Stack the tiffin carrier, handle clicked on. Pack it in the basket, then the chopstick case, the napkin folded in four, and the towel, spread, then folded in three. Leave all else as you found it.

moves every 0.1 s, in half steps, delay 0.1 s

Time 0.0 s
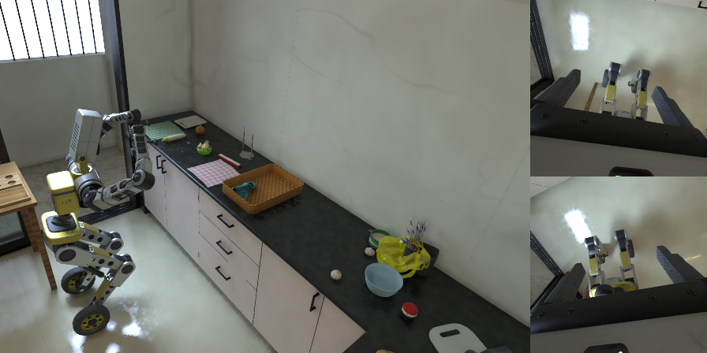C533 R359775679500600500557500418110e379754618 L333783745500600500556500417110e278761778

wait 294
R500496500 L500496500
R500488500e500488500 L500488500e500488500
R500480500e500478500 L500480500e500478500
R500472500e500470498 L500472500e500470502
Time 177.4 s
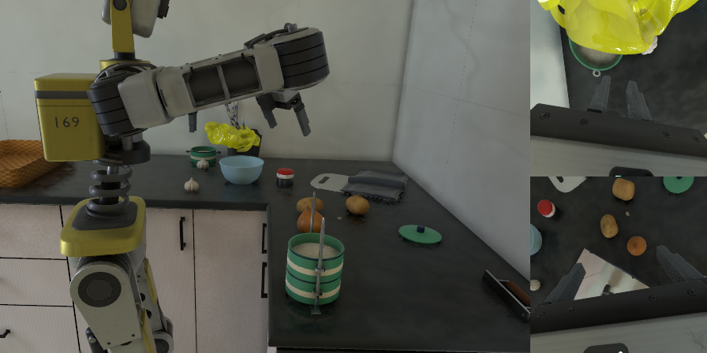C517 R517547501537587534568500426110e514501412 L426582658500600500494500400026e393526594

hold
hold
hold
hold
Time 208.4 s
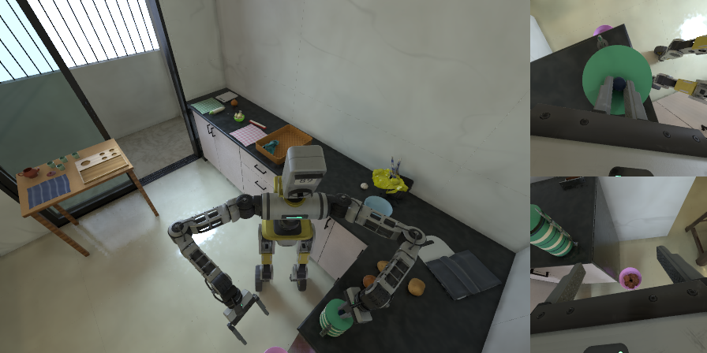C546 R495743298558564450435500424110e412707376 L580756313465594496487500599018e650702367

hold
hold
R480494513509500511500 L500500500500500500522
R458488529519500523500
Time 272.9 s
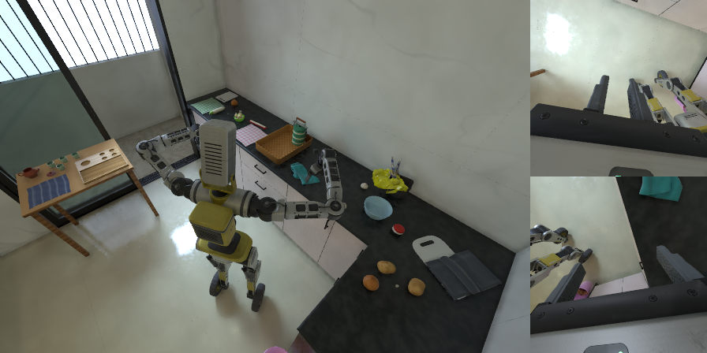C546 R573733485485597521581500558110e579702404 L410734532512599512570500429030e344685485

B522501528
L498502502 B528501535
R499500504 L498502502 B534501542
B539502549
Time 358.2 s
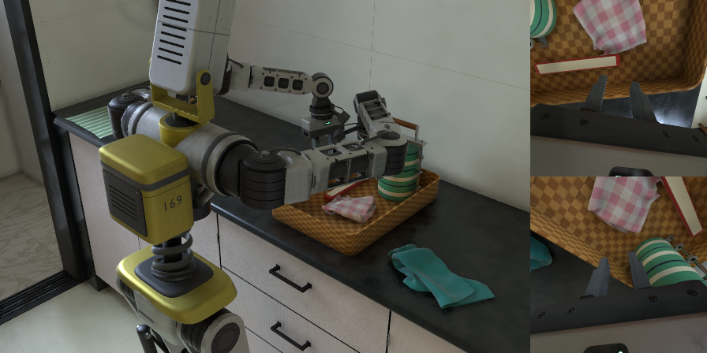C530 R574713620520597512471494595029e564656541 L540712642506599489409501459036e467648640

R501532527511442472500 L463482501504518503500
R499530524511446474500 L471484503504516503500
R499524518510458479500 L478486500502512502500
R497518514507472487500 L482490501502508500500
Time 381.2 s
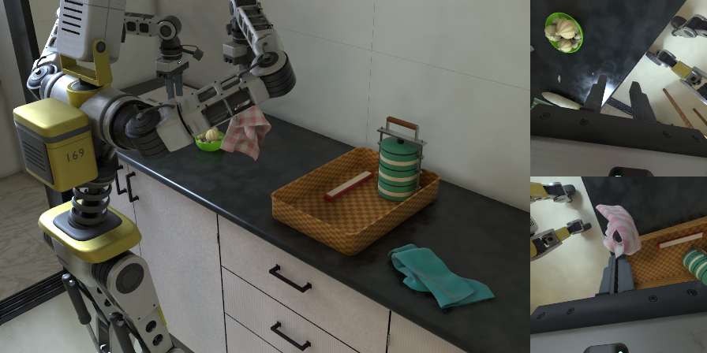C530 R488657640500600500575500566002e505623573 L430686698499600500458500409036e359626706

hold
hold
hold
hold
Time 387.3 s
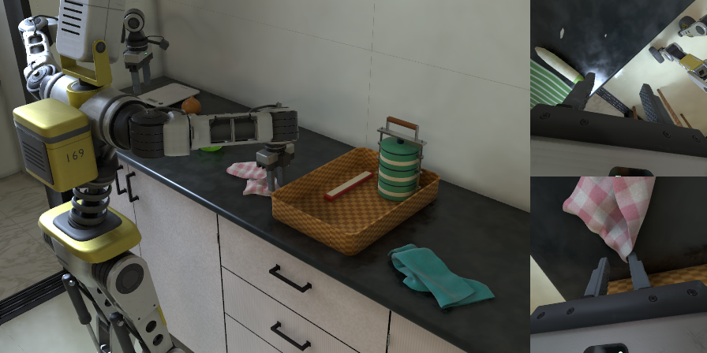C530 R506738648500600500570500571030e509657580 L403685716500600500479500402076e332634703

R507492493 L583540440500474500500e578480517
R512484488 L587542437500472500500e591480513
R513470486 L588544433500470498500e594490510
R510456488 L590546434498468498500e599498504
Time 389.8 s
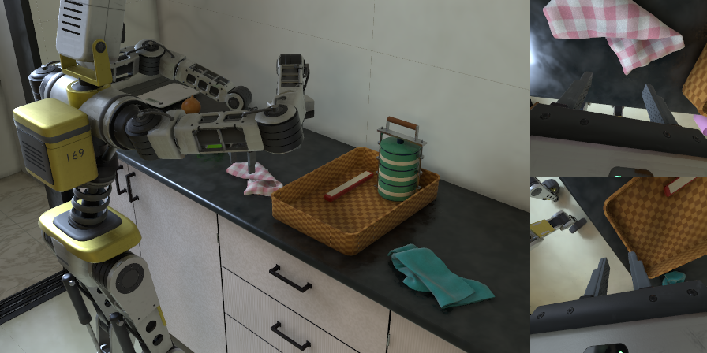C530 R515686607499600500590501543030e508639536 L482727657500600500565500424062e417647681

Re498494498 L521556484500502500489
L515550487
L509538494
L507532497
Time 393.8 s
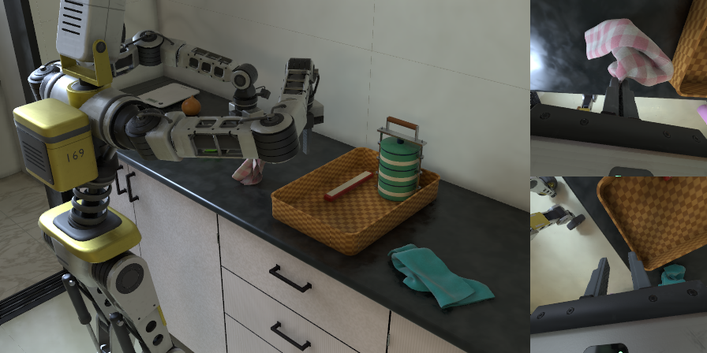C530 R521686599499600500590501543030e506640528 L486707658501600500557499418003e418637679

L501388516500516498500e486452497
L504386513501518496500e485448491
L504386509503522494500
L507386505505526493500
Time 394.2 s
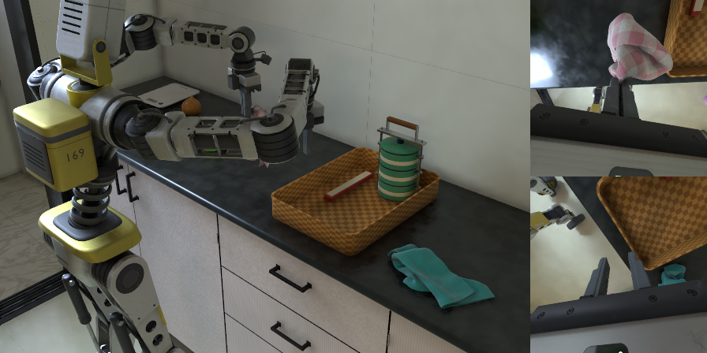C530 R521686598499600500590501543030e506640528 L486682662503600501547499412003e414626678

L508388501504528491500
L508392500504526491500
L508402500504524491500e498460469
L508426500503520493500
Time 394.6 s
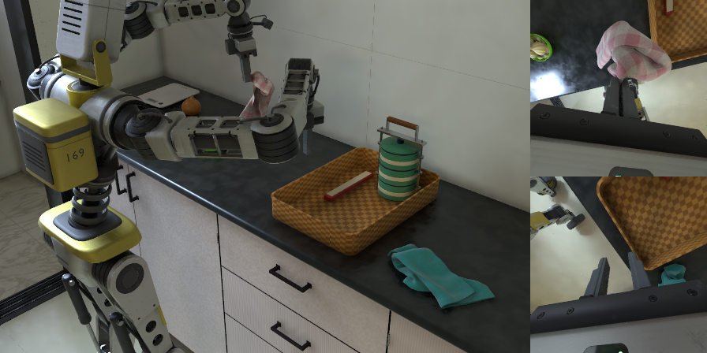C530 R521686598499600500590501543030e506640528 L488657663509600502529500404003e413617674

L506448501503514494500
L504474501
hold
hold
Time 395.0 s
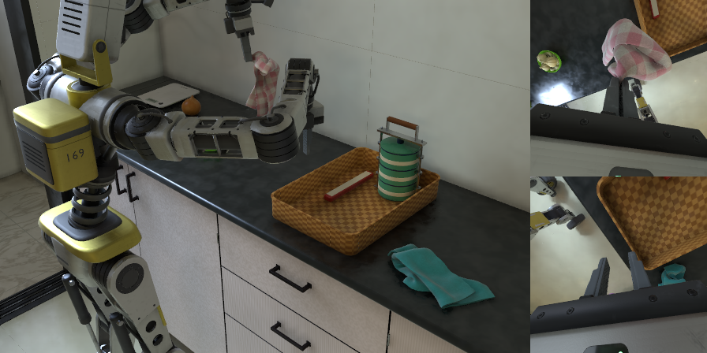C530 R521686598499600500590501543030e506640528 L489645662514599503519500402003e413612669

L500500500500502500500
hold
hold
hold
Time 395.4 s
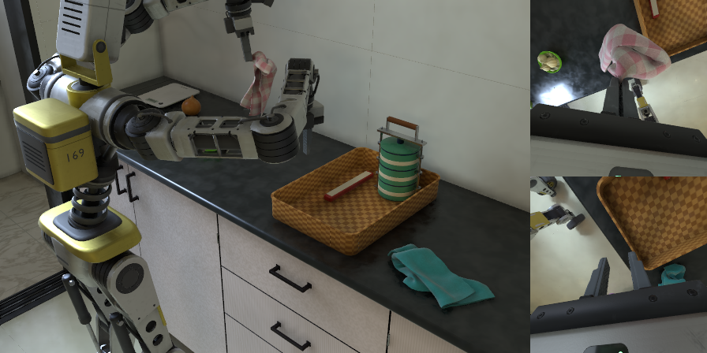C530 R521686598499600500590501543030e506640528 L489645662514599503518500402003e413612669

hold
hold
hold
hold
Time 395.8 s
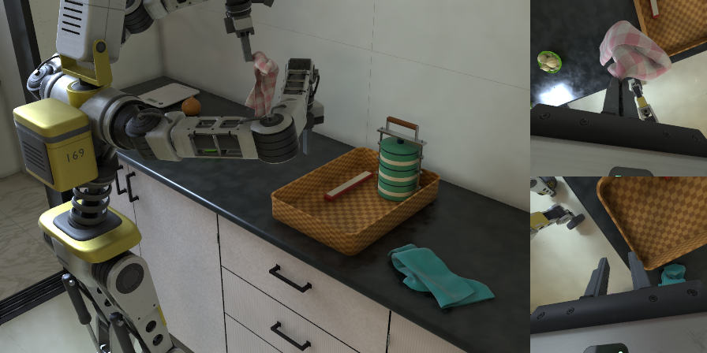C530 R521686598499600500590501543030e506640528 L489645662514599503518500402003e413612669

hold
hold
hold
hold
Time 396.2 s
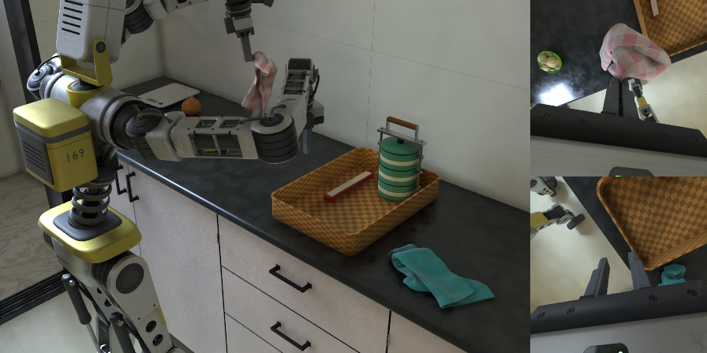C530 R521686598499600500590501543030e506640528 L489645662514599503518500402003e413612669

hold
hold
hold
hold
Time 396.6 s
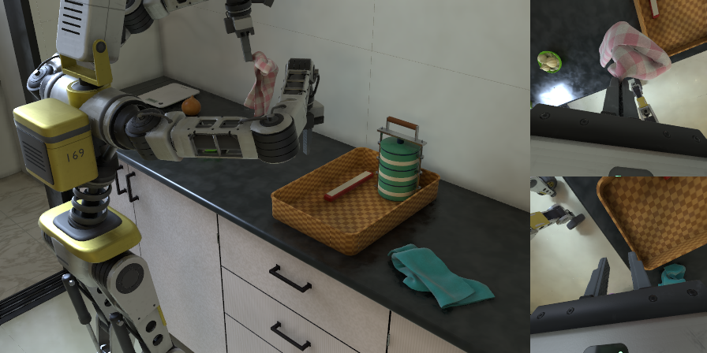C530 R521686598499600500590501543030e506640528 L489645662514599503518500402003e413612669

hold
hold
hold
hold
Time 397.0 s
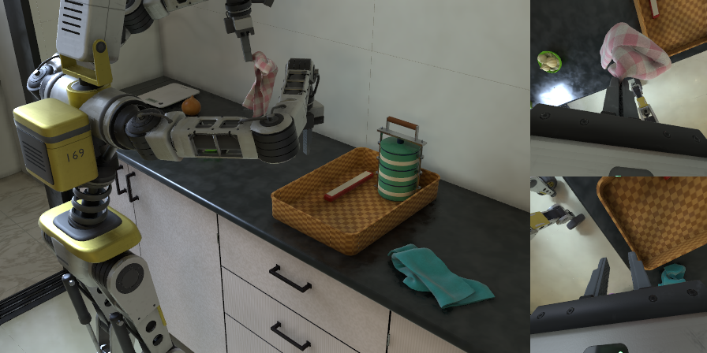C530 R521686598499600500590501543030e506640528 L489645662514599503518500402003e413612669

hold
hold
hold
hold
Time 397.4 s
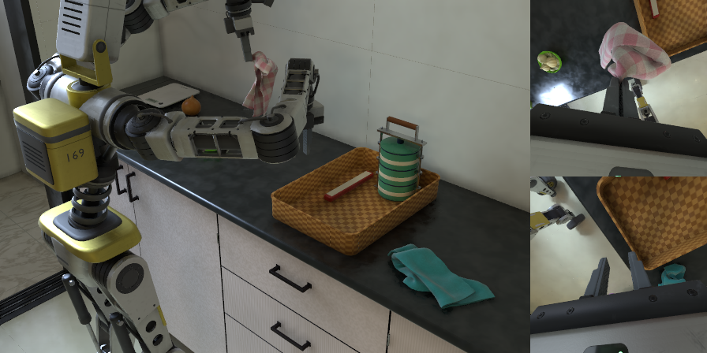C530 R521686598499600500590501543030e506640528 L489645662514599503518500402003e413612669

hold
hold
hold
hold
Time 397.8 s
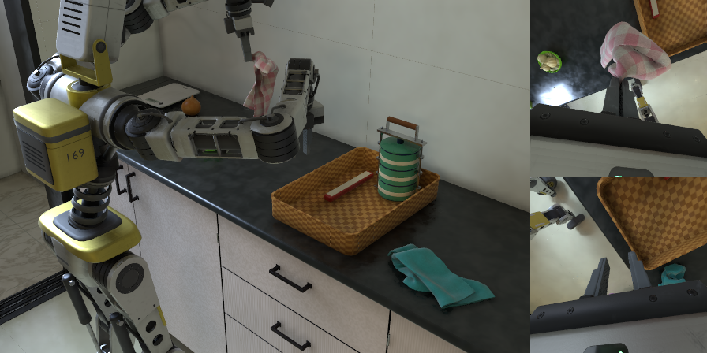C530 R521686598499600500590501543030e506640528 L489645662514599503518500402003e413612669

hold
hold
hold
hold
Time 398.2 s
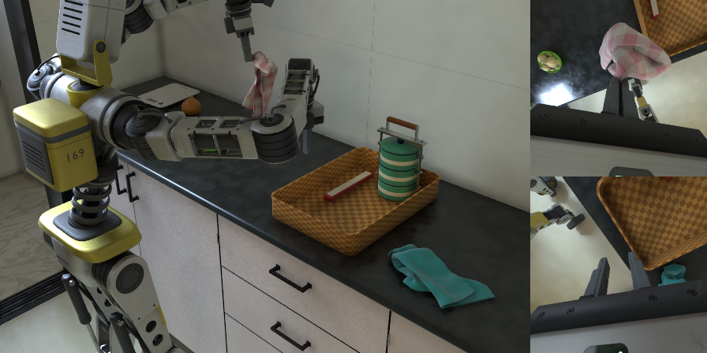C530 R521686598499600500590501543030e506640528 L489645662514599503518500402003e413612669

hold
hold
hold
hold
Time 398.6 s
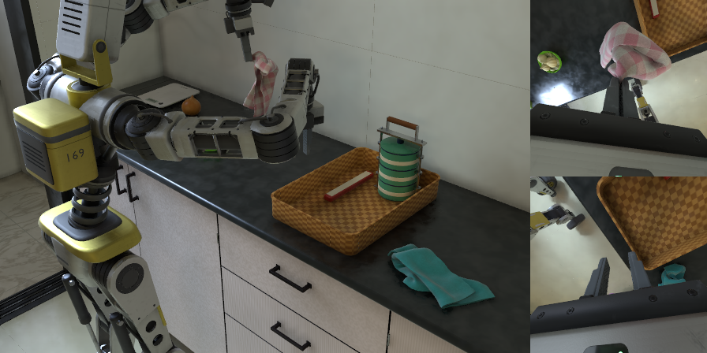C530 R521686598499600500590501543030e506640528 L489645662514599503518500402003e413612669

hold
L500502500500498500500
L499506496500486500500
L498510489498472502500
L495514483495454503500
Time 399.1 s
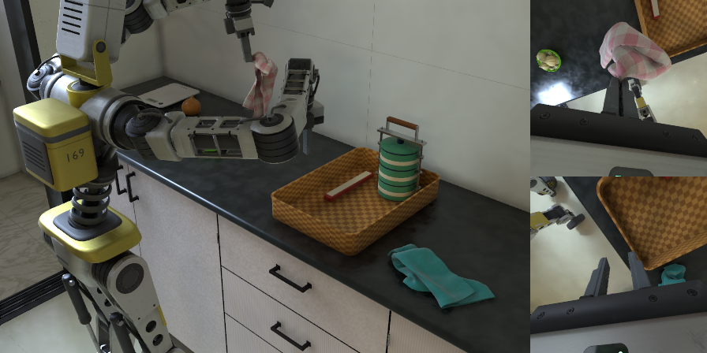C530 R521686598499600500590501543030e506640528 L489645662514599503522500403003e413612669

L494520478495440503500
L492522476495434503500e501494492
L493524474493430503500e502494490
L493522472493428503500e504498491
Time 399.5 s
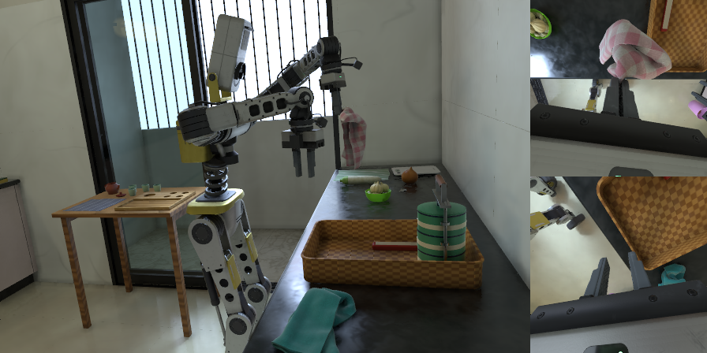C512 R524564535500600500582501443030e456519513 L558528593509599495466498406003e531490662

L474524491501428508500e494502492
L475524492501428508500e495502493
L474524494499428507500e497500495
L475528495499430507500e498500499
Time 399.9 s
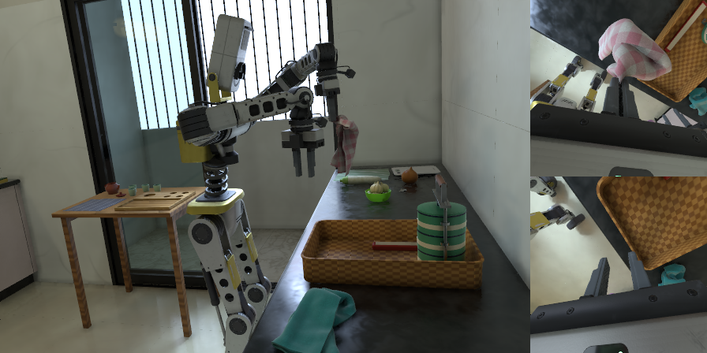C512 R524564535500600500582501443030e456519513 L553533592505600498513498401003e530491661

L479534498499432507500
L486546507500444506500
L499558517499460504500
L511566525500478503500
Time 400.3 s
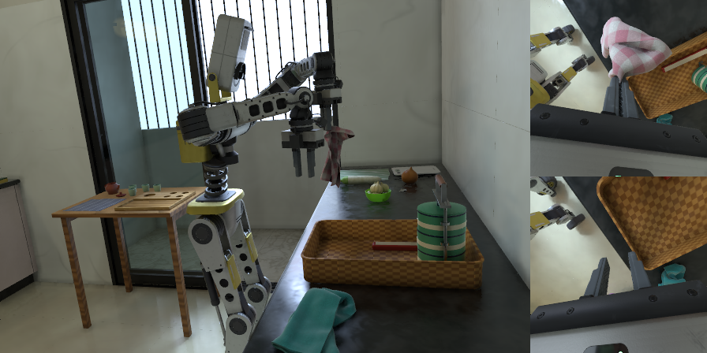C512 R524564535500600500582501443030e456519513 L549541592501600500558499419002e531491661

L518568528500490500500
L521568531500494500500e522516529
L523566532500494500500e521516528
L524564534500496500500e522520527
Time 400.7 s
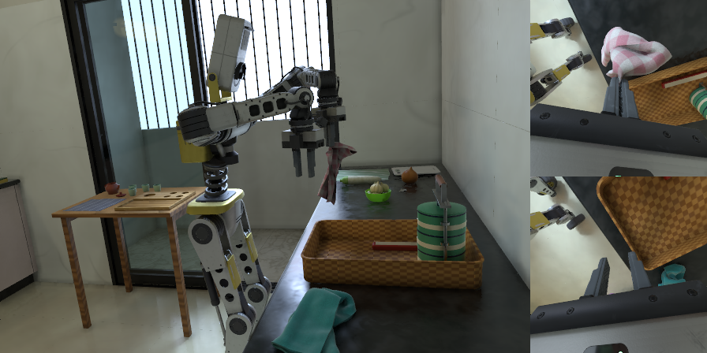C512 R524564535500600500582501443030e456519513 L552556598500600500567500426002e537495668

L527564533500496500500e521522525
L528564535500496500500
L527562536500496500500
L527562536
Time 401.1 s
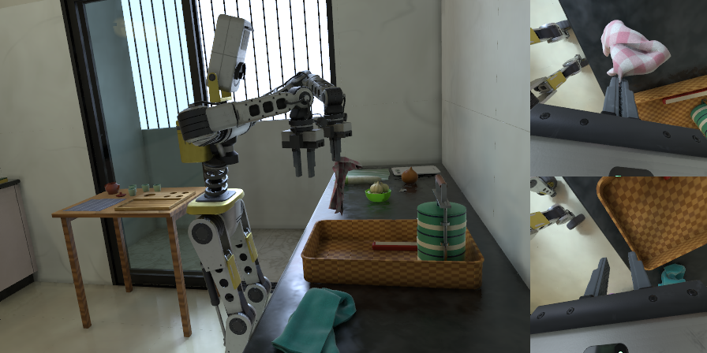C512 R524564535500600500582501443030e456519513 L558570605500600500570500428002e541500674

L527562536500496500500
L528562535
L528562535500496500500
L527558536e511526518
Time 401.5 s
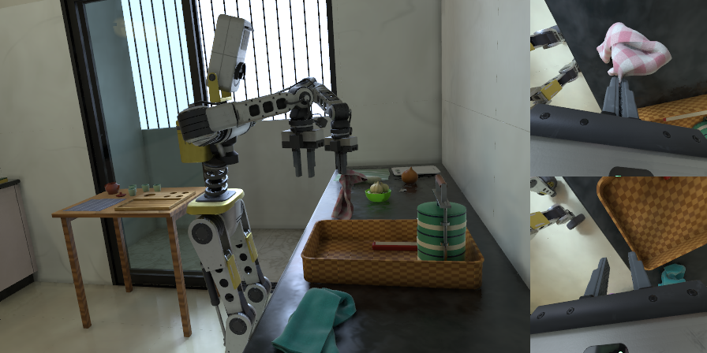C512 R524564535500600500582501443030e456519513 L564584613500600500571500430002e545507679

L527554536500496500500e509520518
L526550535
L526546535
L526544535501498498500
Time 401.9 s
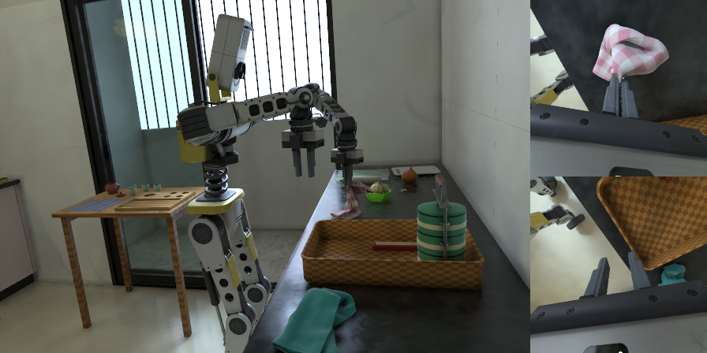C512 R524564535500600500582501443030e456519513 L570596620499600500573500432002e548513683

L527544533500496497500
L526544535498496499500
L526544535500496500500
L527544536
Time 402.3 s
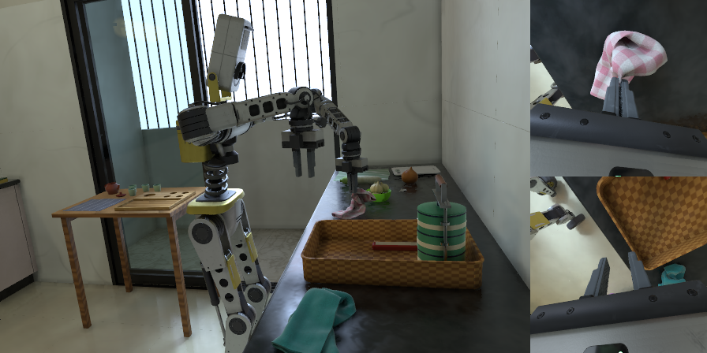C512 R524564535500600500582501443030e456519513 L575606628500600500574500433002e549519687

L526542535500498500500
L523538532500496500500e503536521
L519534527
L513520516
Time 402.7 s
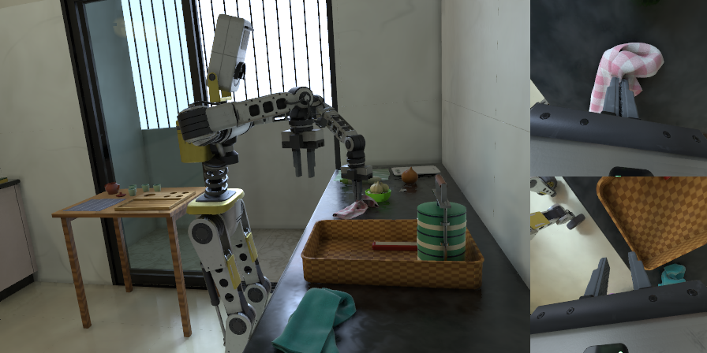C512 R524564535500600500582501443030e456519513 L581616636500600500576500435002e550528692

hold
L500500500
hold
R502502504 L498500499500500500528
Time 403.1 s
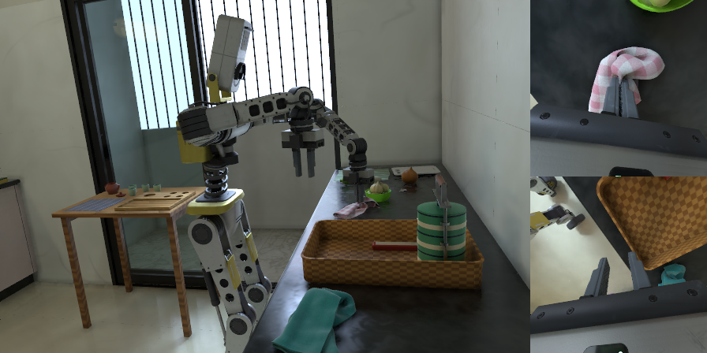C512 R524564535500600500582501443030e456519513 L583617638500600500576500435002e550528692

R512508523500498500500
R524514546500496500500
R537522571500494500500
R547528590500494500500e573482520 L502498501
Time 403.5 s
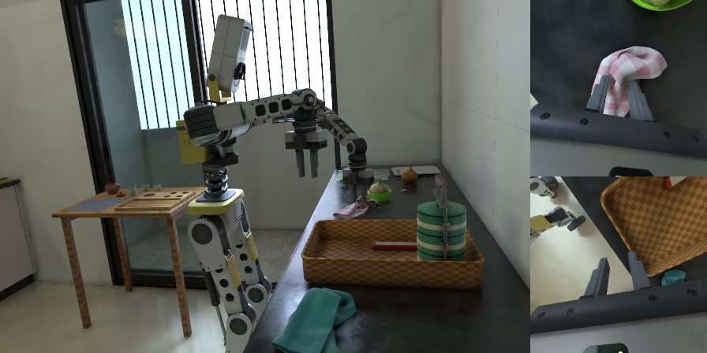C512 R528566542500600500583501444030e460518514 L582617637500600500576500435030e550528692

R552532599500492500500 L502482501
R554536603500492500500 L500464500
R554544601 L498452499
R555550596501498498500 L500448500500502500500
